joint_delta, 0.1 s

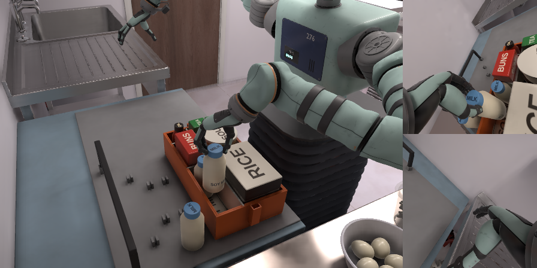R joints 87 112 -85 112 100 -54 47, 461 -459 249, 0 1 -100, 100 -9 0, 81, tips 13 -22 96, 18 101 97, 3 101 98. L joints 59 71 -44 126 89 -81 62, 462 177 208, 0 0 -100, -87 50 0, 29, tips 13 -18 105, 18 -59 105, 3 -59 105. Torso joints 251. Base. Camera 723 665 649, -34 -73 -59, -91 42 0

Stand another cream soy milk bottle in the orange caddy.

Rt500501501i500500499m500500500 L465485488499445520500485t501480495i499513496m500506498 B500500500
